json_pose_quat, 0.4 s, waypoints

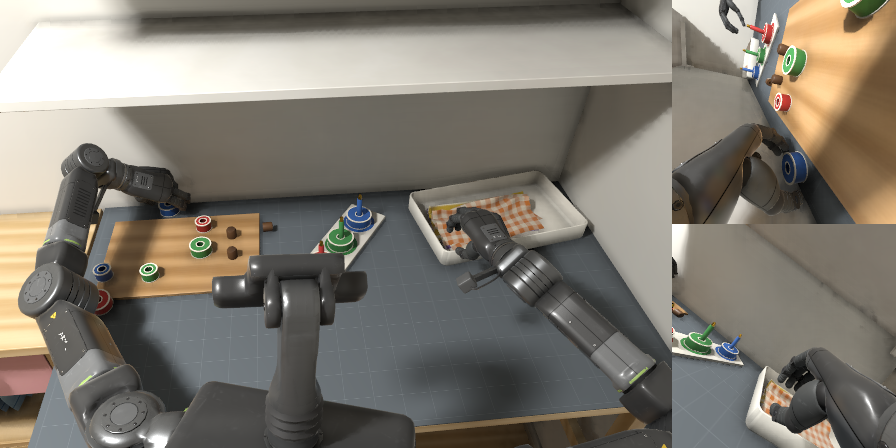R 626 -196 107, 54 30 -79, 69 38 61, 30, tips 15 24 124, 21 69 125, 4 69 125, -13 70 122, -28 72 109. L 708 466 27, 56 6 -83, -10 100 1, 60, tips 15 -9 125, 24 -84 125, 6 -84 126, -10 -40 66, -22 -39 60. Base. Camera -198 -105 855, 73 14 -67, 19 -98 1
{"right": {"position": [0.626, -0.196, 0.107], "rotation": [0.164, 0.482, 0.814, 0.279], "gripper": 0.030, "thumb": [0.015, 0.024, 0.124], "index": [0.021, 0.069, 0.125], "middle": [0.004, 0.069, 0.125], "ring": [-0.013, 0.070, 0.122], "little": [-0.028, 0.072, 0.109]}, "left": {"position": [0.708, 0.466, 0.027], "rotation": [0.294, -0.046, 0.955, 0.019], "gripper": 0.060, "thumb": [0.015, -0.009, 0.125], "index": [0.024, -0.084, 0.125], "middle": [0.006, -0.084, 0.126], "ring": [-0.010, -0.040, 0.066], "little": [-0.022, -0.039, 0.060]}, "base": [0.000, 0.000, 0.000]}

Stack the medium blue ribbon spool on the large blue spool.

{"right": {"position": [0.626, -0.197, 0.107], "rotation": [0.166, 0.484, 0.813, 0.278], "index": [0.021, 0.070, 0.125], "middle": [0.004, 0.070, 0.125], "little": [-0.028, 0.071, 0.110]}, "left": {"position": [0.709, 0.467, 0.019], "rotation": [0.291, -0.052, 0.955, 0.017], "thumb": [0.015, -0.010, 0.125]}}
